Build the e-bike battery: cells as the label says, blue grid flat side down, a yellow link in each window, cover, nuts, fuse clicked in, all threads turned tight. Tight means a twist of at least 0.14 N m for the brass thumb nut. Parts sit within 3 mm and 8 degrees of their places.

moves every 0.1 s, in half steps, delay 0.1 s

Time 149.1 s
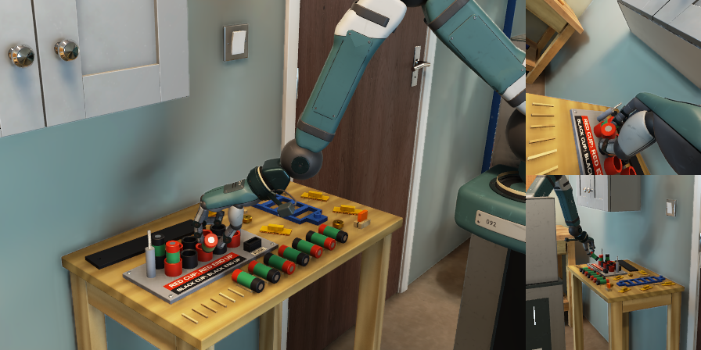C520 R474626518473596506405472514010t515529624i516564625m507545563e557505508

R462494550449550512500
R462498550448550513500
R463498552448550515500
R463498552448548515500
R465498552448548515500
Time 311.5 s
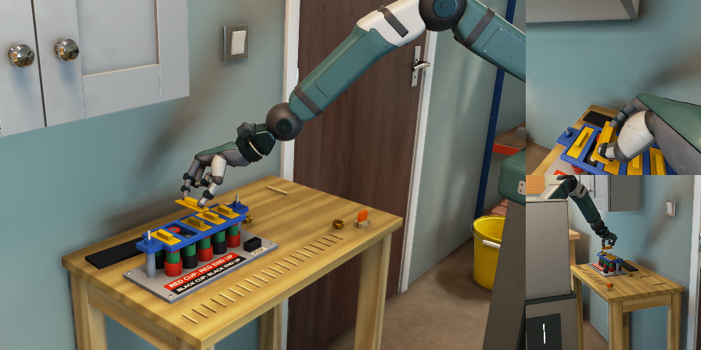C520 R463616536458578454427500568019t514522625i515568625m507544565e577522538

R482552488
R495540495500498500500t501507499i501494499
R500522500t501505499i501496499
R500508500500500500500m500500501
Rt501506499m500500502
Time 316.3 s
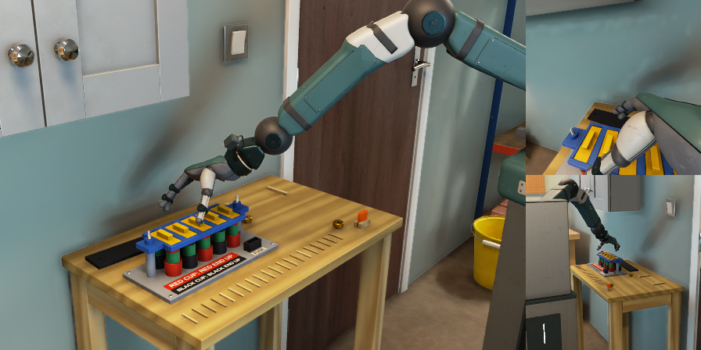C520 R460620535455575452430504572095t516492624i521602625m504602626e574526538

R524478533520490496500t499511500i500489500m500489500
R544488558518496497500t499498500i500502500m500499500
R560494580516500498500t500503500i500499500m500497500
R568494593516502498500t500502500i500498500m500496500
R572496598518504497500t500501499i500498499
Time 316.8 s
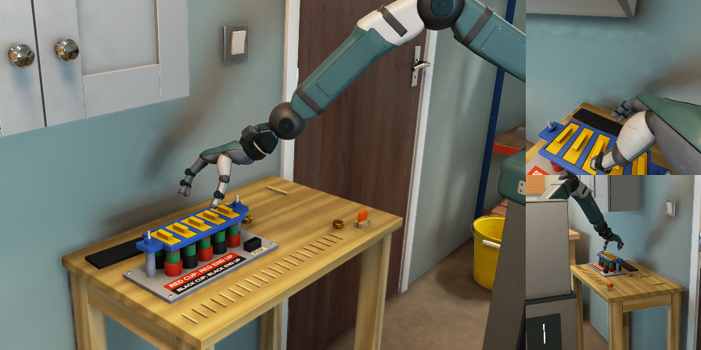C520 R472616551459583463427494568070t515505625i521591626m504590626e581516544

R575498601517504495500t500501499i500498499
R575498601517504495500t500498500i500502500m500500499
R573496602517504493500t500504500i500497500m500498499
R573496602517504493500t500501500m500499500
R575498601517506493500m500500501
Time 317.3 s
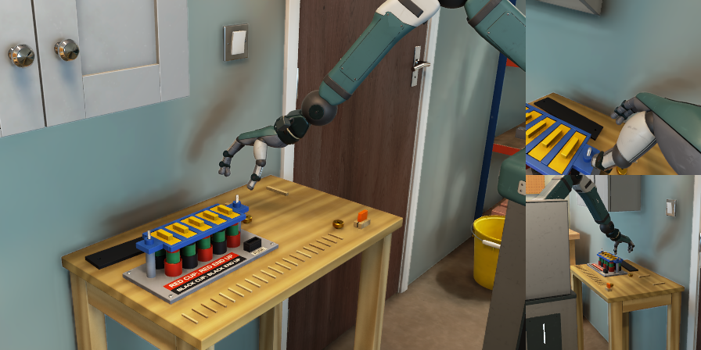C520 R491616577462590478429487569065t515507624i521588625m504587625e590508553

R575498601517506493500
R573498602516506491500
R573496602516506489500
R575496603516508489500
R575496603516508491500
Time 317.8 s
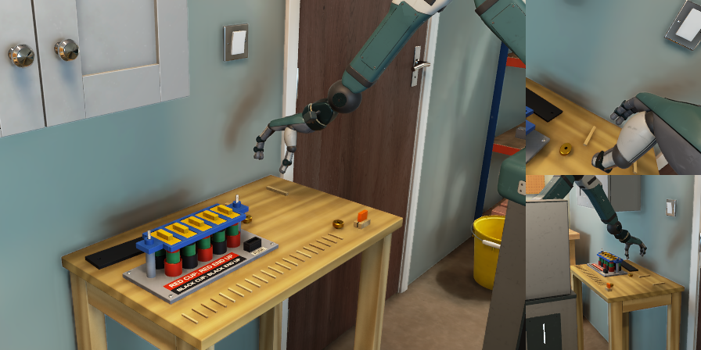C520 R511615603468594493432482571066t515507624i521587625m504587626e598503562

R575498601516508489500
R573498604516508489500
R573498604513508488500
R575498603513508488500
R575496601513508488500
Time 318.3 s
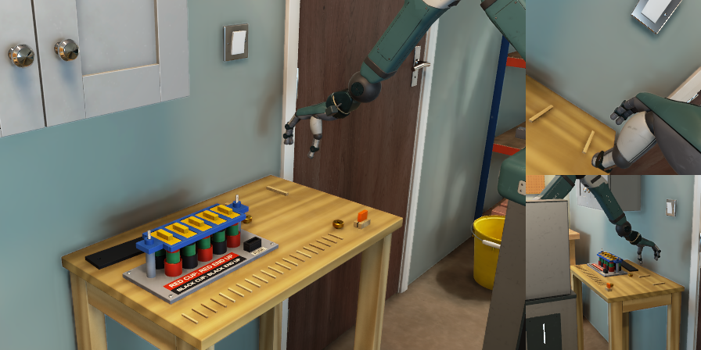C520 R530615629477597507435480573066t515507624i521587625m504587626e606502570

R569496597513506488500
R562498586511506488500
R547500563508504491500
R531498541505504495500
R516498520
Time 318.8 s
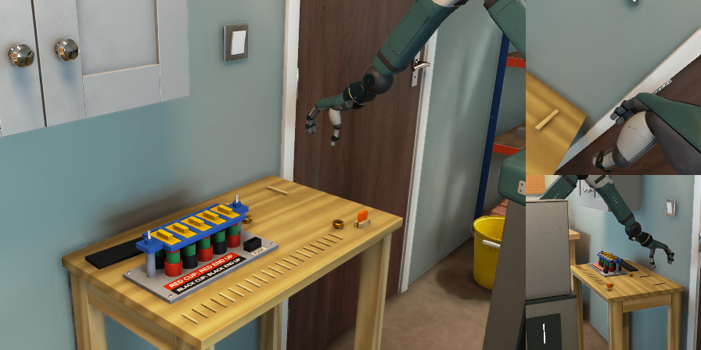C520 R543614648485598515436479574066t515507624i521587625m504587626e611503577

R507500509
hold
hold
hold
B503500500
B510500500
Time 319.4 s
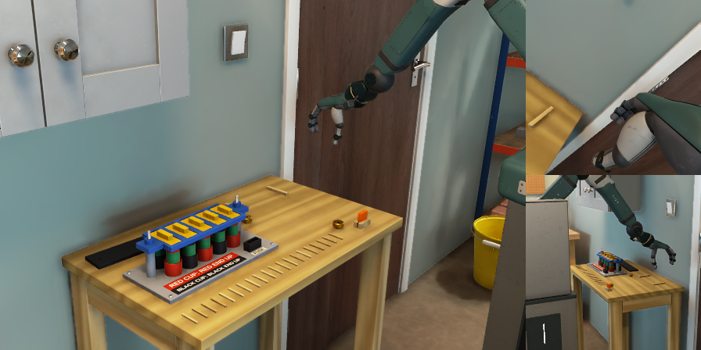C520 R544614649486598515436479574066t515507624i521587625m504587626e611503577

B519500500
B527500500
B534500500
B541500501
B548500501
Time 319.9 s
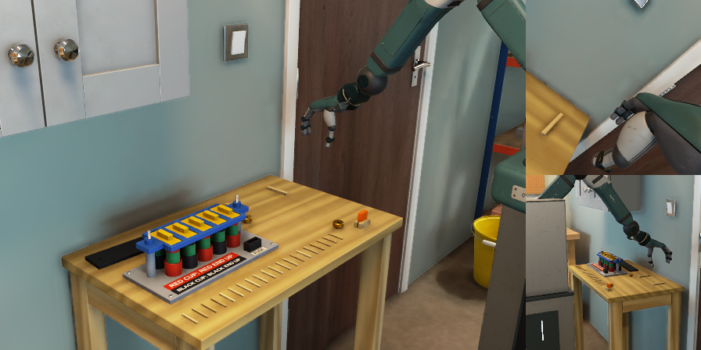C520 R536614640486598515436479574066t515507624i521587625m504587626e601503566

B554500500
B560500500
B565500500
B568500501
B571500500
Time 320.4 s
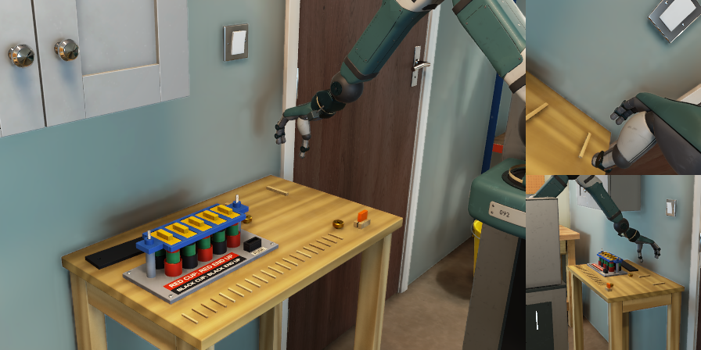C520 R515614617486598515436479574066t515507624i521587625m504587626e580503543

B573500500
B576500500
B576500501
B575500501
B573500501
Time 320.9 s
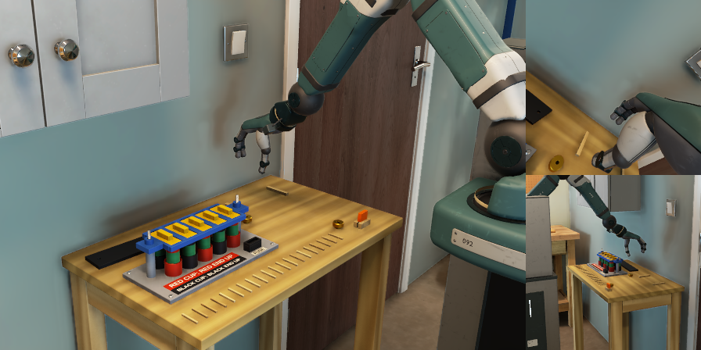C520 R489614588486598515436479574066t515507624i521587625m504587626e554503514

B571500500
B568500500
B564500500
B560500500
B554500500
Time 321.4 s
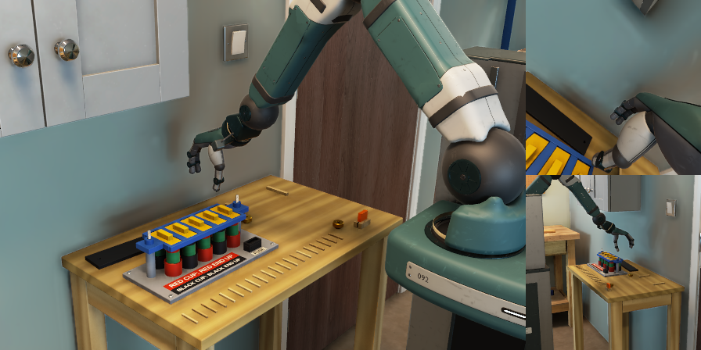C520 R466614562486598515436479574066t515507624i521587625m504587626e531503489

B548500500
B540500501
B533500501
B526500500
B518500500
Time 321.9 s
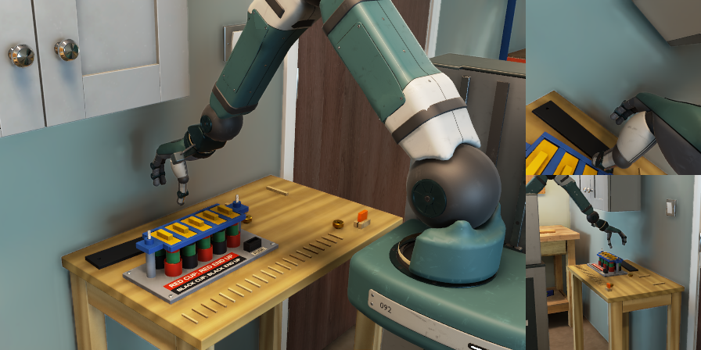C520 R451614546486598515436479574066t515507624i521587625m504587626e518503474

B510500500
hold
hold
hold
hold
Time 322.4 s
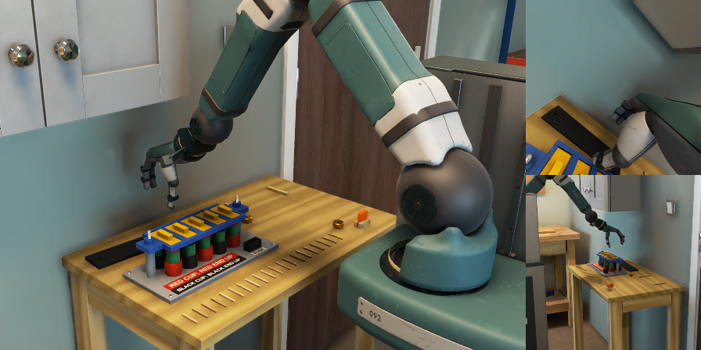C520 R449614543486598515436479574066t515507624i521587625m504587626e516503472

R490506515505500503500
R478514533507500504500
R468524547510500505500
R464530550510500505500
R469542544
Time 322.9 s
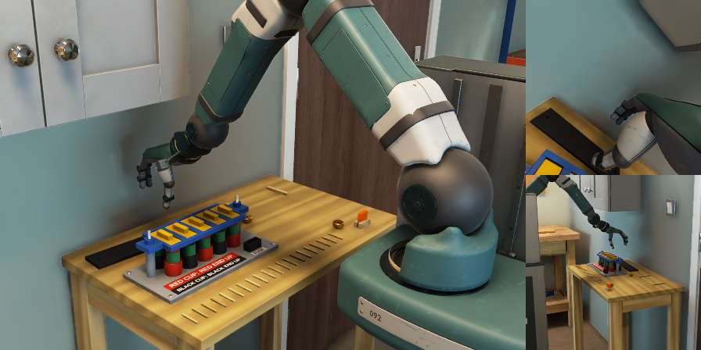C520 R444618551483596520437473573066t515507624i521587625m504587626e512510478

R474556534499500498500
R481564522491500492500
R487566514485500485500
R493564506480500483500
R495558505480500483500
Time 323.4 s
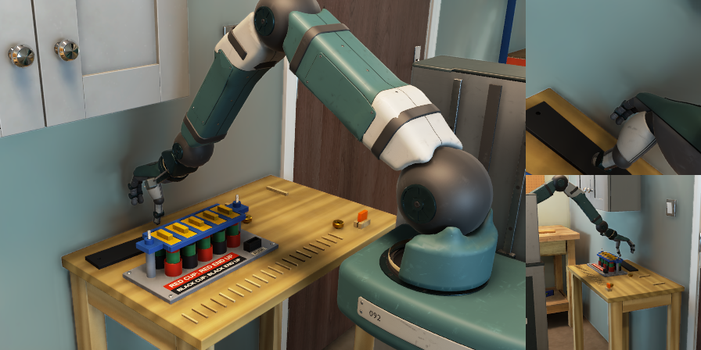C520 R439633557489598514435482574066t515507624i521587625m504587626e506524485

R497544503484500486500
R499530502489500491500
R500514500495500495500
hold
hold
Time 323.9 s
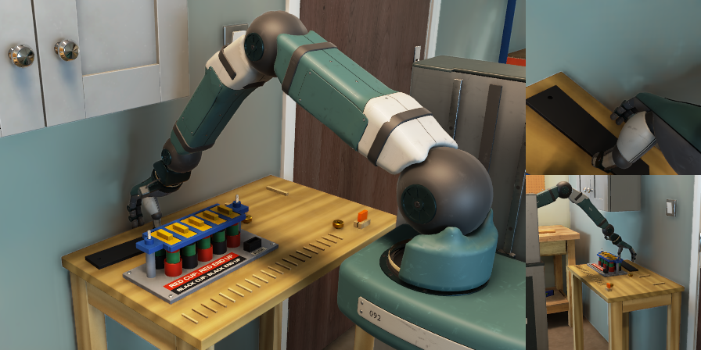C520 R438642557498600503434496575066t515507624i521587625m504587626e504530487

hold
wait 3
R499516498497500497500
R499530498495500495500
R499532498
R500522500
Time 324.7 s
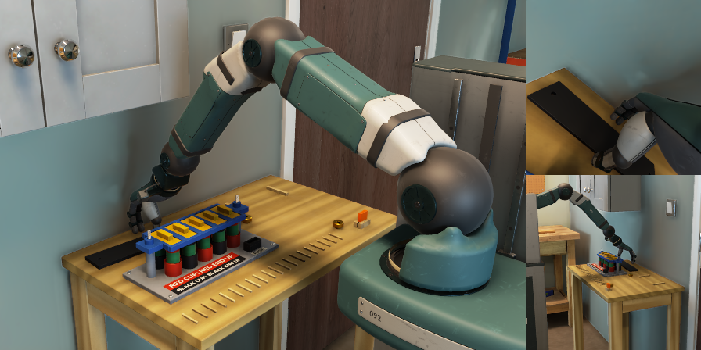C520 R438646557500600501434500575066t515507624i521587625m504587626e503534488

R502512499500500500500
hold
Rm500500499
Rt500505500i500495500m500495500
Rm500495500
Ri500495500m500495500
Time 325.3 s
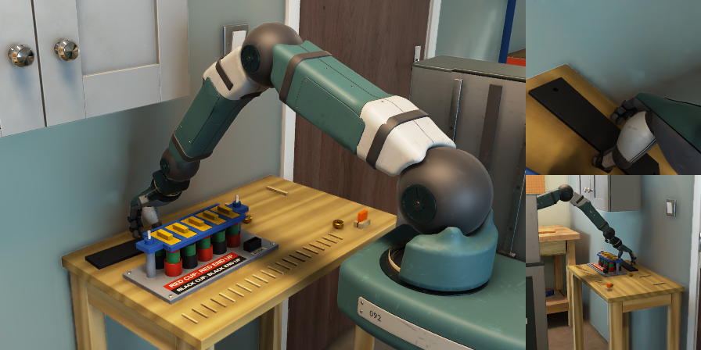C520 R439647557500600501434500575062t515508624i521585625m504586625e502535489

Rt500505500i500495500m500495500
Ri500495500m500495500
Ri500495500m500495500
Rt499500500i501500500m500499500
Rt501516498i500491499m500496499
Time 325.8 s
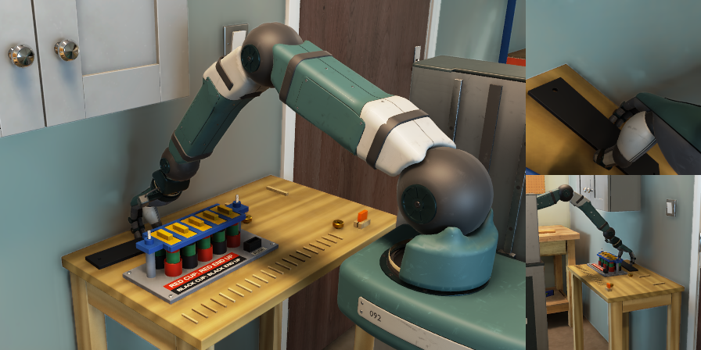C520 R439647557500600501434500575053t515512624i521579625m504580625e502535489

Rt502532494i500481497m500491498
Rt504543487i499473493m500486496
R500500500t504541488
R500496500t504542487i499471492m500483496
R500492500
R499490498
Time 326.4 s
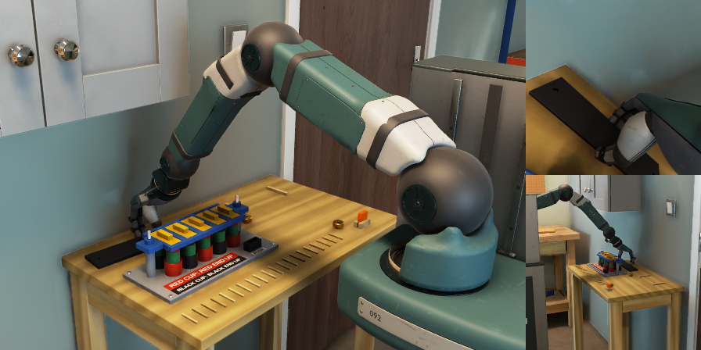C520 R439646557500600500434500575042t515518624i521575625m504576625e503534489

R499484498505500505500i500476494m500488497
R501464498511500509500
R503446497517500516500
R503430497522500519500
R507424494523500521500t505540486
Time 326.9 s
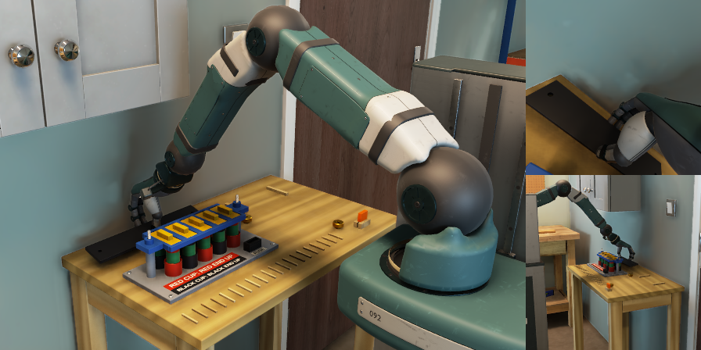C520 R439636557491599511435485574042t514517624i522573625m504575625e505525485

R509420493522500519500
R513422486516500514500
R518426476509500508500
R526436461501500502500
R535450446494498493500
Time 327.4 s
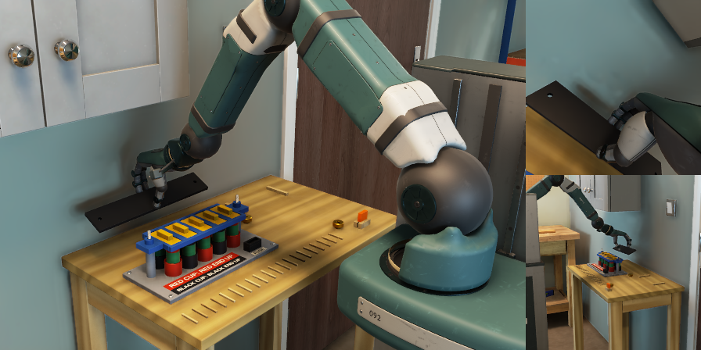C520 R442619553480595523437470572042t514517624i522573625m504575625e510513479

R541466438486498487500t507540486
R540478435480498483500
R538490435480498481500
R538500437477496479500
R533504447480498481500
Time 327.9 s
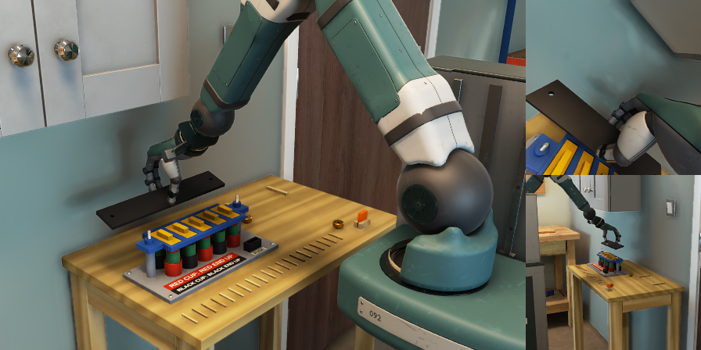C520 R453612535493599508433489573042t515517624i522573625m504575625e519499468

R522504460485498485500
R512504476491498490500
hold
R501500498498500499500
hold
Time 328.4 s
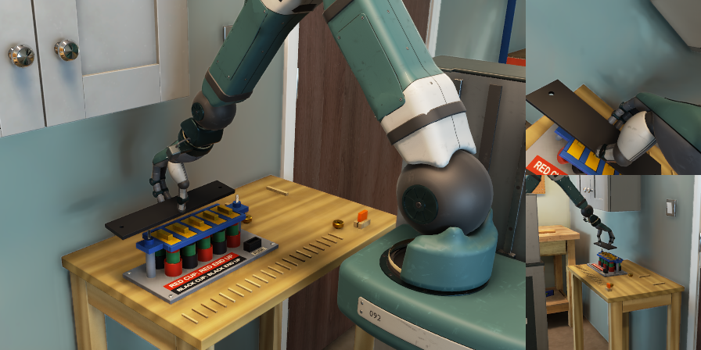C520 R456613529500600501431500573042t515517624i522574625m504575625e520497466

hold
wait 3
B496500500
B484500500
B467500500
B453500500
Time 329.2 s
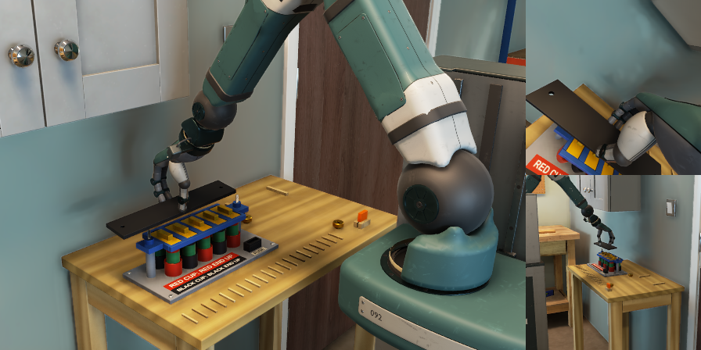C520 R458613532501600501431500573042t515517624i522574625m504575625e524497470

B447500500
B448500500
B457500500
B472500500
hold
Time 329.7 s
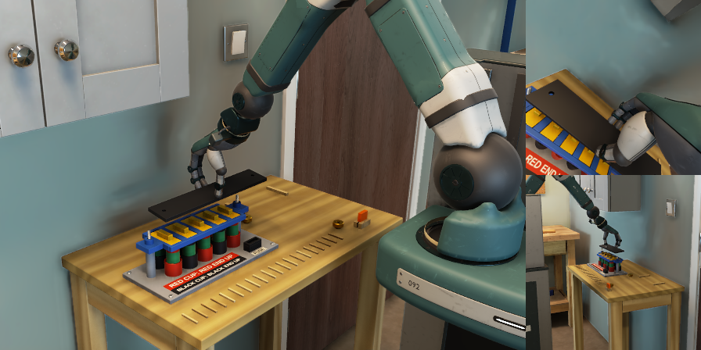C520 R476613551500600500431500573042t515517624i522574625m504575625e540497487

hold
hold
hold
hold
Rt507540485i498477493m501490497
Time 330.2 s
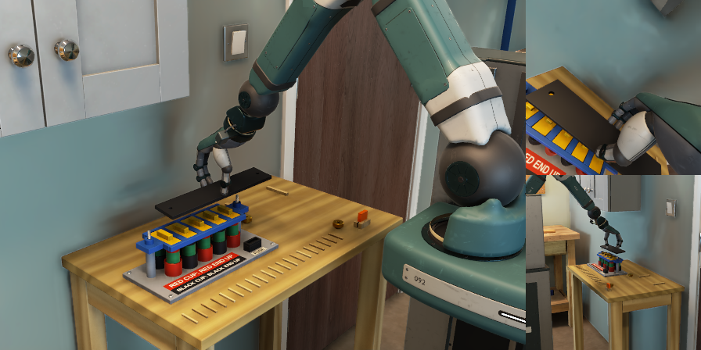C520 R476613551500600501431500573042t515517624i522574625m504575625e540497487

hold
hold
R489504491498498499500
R477508479493498498500
R469512473493498496500
